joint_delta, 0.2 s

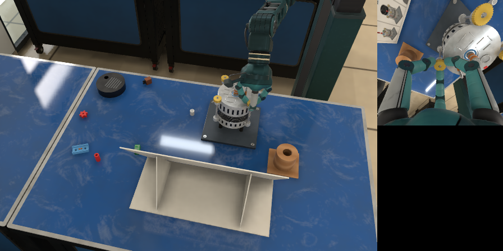R joints -71 29 76 12 -66 162, 227 502 177, 0 -1 -100, -3 -100 1, 21, tips 0 -19 151, 16 9 151, -16 9 151. Torso joints 826. Base. Camera 342 1256 981, 7 -62 -78, -100 -10 -1

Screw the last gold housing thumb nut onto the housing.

R493496506463511553501t500499500i501500500m499500500 B500500500
